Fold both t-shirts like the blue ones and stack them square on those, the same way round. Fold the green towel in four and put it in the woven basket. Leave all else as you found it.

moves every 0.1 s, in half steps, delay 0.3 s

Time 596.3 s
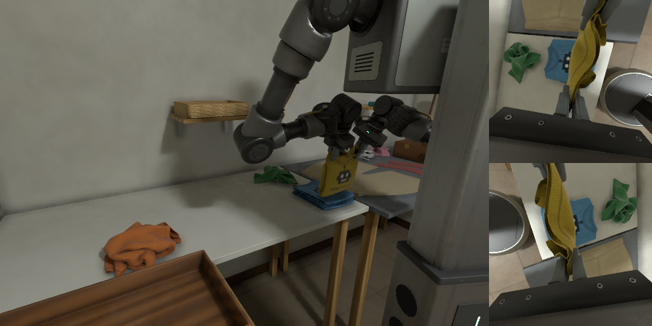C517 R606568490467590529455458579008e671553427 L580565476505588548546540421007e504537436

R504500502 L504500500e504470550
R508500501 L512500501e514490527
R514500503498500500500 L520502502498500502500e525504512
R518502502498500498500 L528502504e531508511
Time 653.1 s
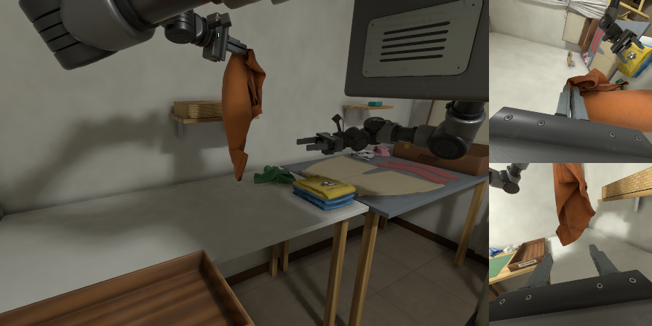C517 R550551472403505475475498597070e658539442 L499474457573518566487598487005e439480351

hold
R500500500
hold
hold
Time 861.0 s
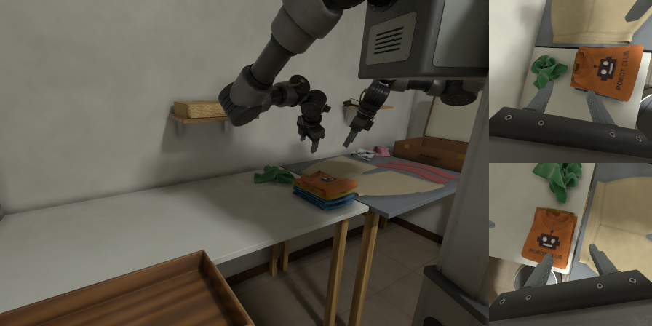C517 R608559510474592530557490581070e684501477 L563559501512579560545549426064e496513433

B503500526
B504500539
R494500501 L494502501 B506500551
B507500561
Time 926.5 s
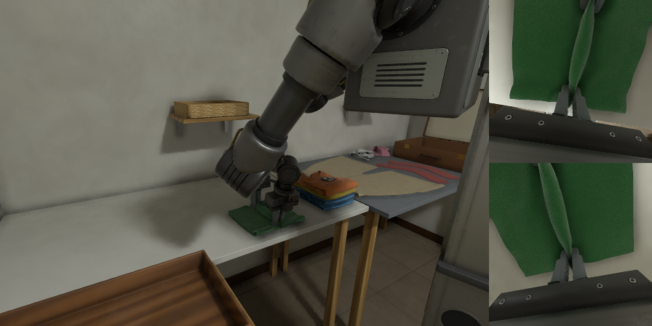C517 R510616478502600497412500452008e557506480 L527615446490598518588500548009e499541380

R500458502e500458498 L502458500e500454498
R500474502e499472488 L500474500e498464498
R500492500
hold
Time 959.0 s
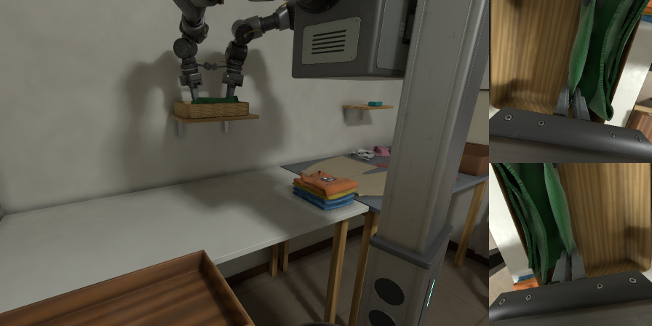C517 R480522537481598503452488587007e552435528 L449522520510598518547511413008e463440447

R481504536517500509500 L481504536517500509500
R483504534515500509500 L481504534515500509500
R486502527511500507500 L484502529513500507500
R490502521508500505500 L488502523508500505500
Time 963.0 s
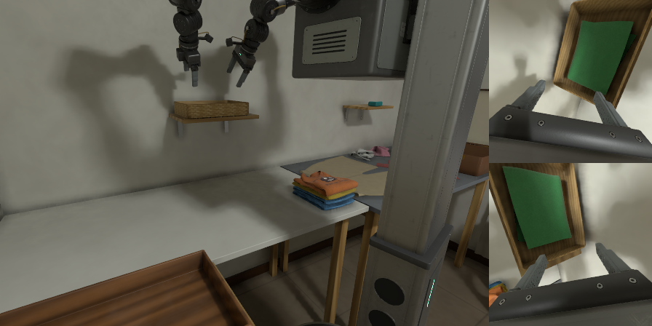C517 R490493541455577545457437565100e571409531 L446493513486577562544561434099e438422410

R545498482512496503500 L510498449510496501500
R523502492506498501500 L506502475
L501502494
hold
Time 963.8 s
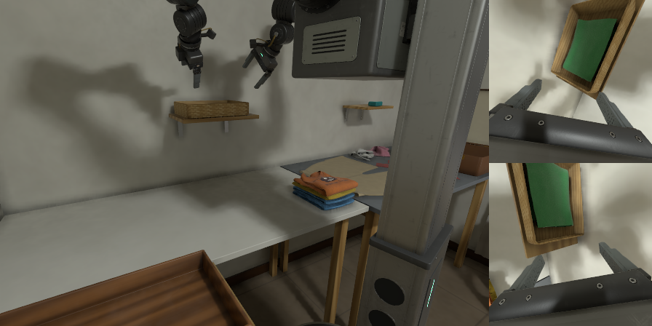C517 R504492535448567552457426552105e574405531 L449492496481568571545570445105e432423396

R502498498 L502500498 B472500500
B458500500
B447500500
B439500500
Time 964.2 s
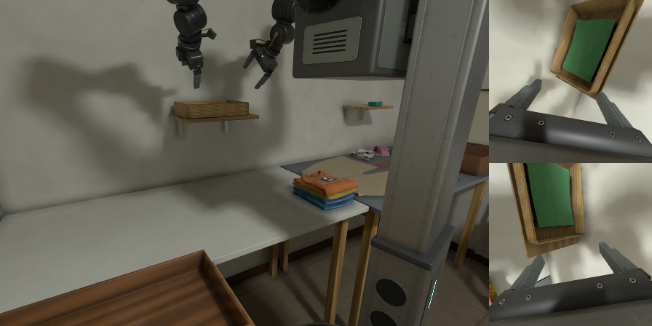C517 R506493533448568552456427552105e578405526 L450493494482569570546569444105e436423392

B438500500
B440500500
B446500500
B456500500
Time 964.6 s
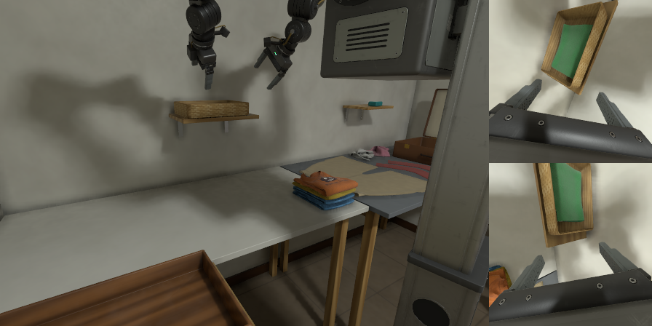C517 R522492516448567552456426552105e594404509 L466492477481568571545570445105e452423374

B469500500
B484500500
hold
hold
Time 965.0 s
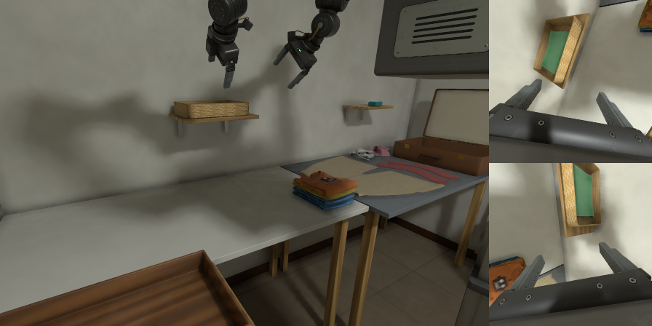C517 R536492500448567552457426552105e606405495 L481492461481568571545570445105e464423360

hold
hold
hold
hold
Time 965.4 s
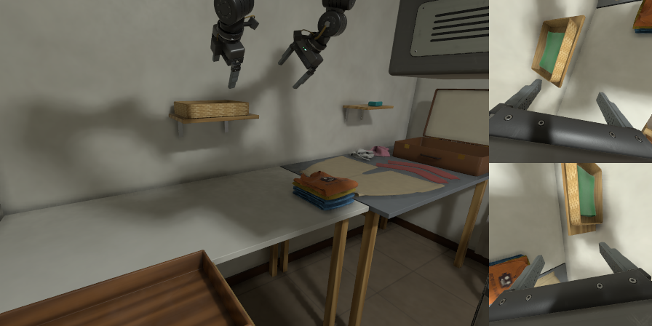C517 R537492499448567552456426552105e607405494 L482492460481568571545570445105e465423359

hold
hold
hold
hold
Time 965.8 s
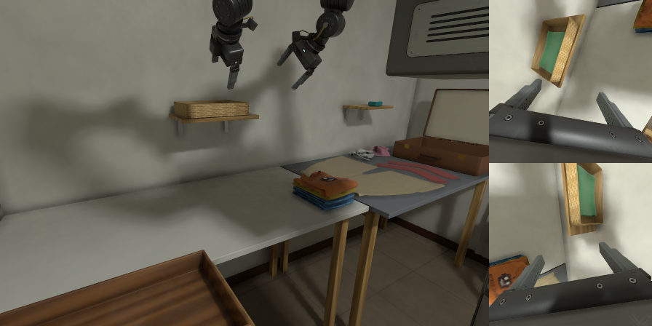C517 R538492498448567552457426552105e607404494 L482492459481568571545570445105e465423360

hold
hold
hold
hold
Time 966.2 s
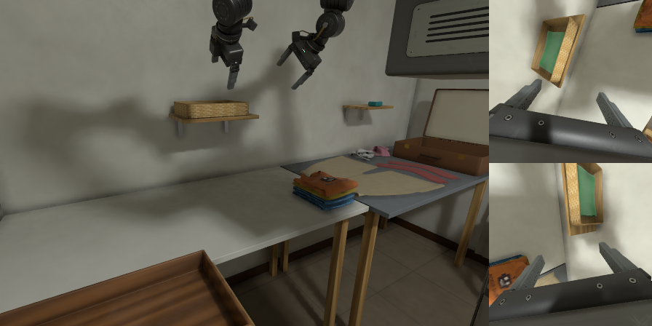C517 R537492499448568552456426552105e607405494 L481492460481568571545570445105e465423360

hold
hold
hold
hold
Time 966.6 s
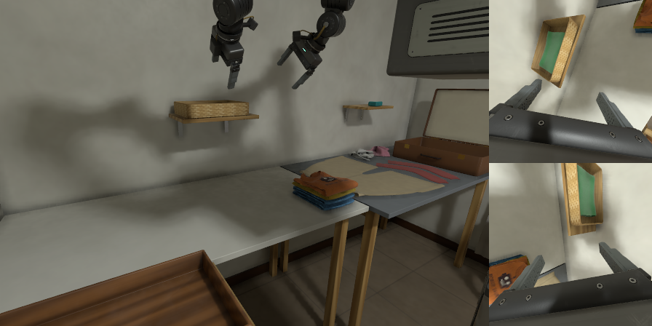C517 R537492498448567552457426552105e607405494 L482492459481568571545570445105e465423360

hold
hold
hold
hold
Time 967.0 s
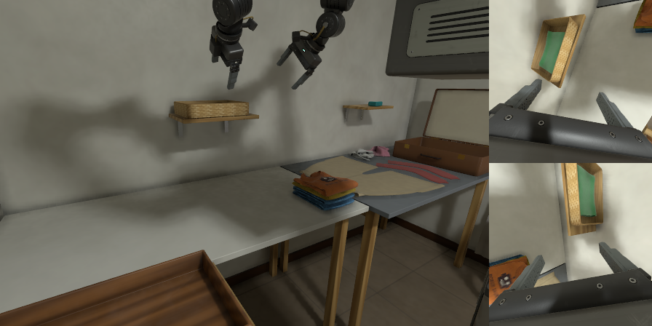C517 R537492498448567552456426552105e607405494 L482492459481568571545570445105e465423360

hold
hold
hold
hold
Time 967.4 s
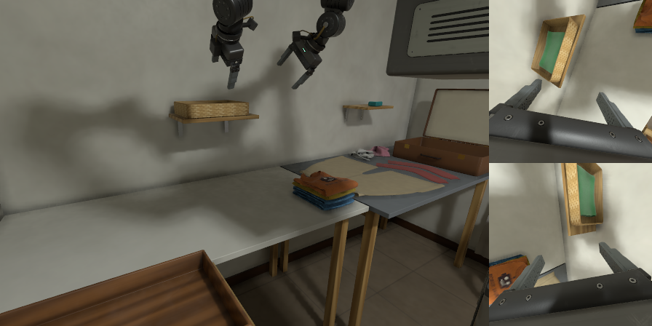C517 R537492498448567552457426552105e607405494 L482492459481568571545570445105e465423360

done
